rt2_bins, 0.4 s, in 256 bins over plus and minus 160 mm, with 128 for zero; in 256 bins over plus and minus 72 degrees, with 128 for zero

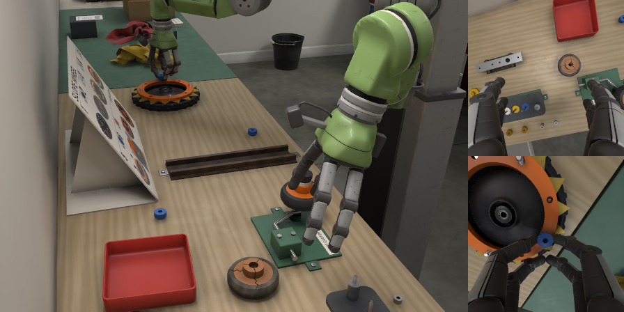R 444 -532 874, 0 0 -100, 51 -86 0, 21, tips 18 -19 147, 18 18 146, -18 7 143, -18 -8 143. L 399 527 1030, 32 -1 -95, -26 -96 -8, 126, tips 18 74 147, 18 -74 147, -18 -74 147, -18 74 147. Base. Camera 677 1061 1438, -25 -84 -48, -96 28 1

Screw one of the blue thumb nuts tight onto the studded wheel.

0 127 129 128 128 128 124 198 128 123 128 128 133 128 128 135 129 128 122 129 128 128 128 128 128 128 0 128 128 128 128 128 128 128 128 128 128 128 128 128 128 128
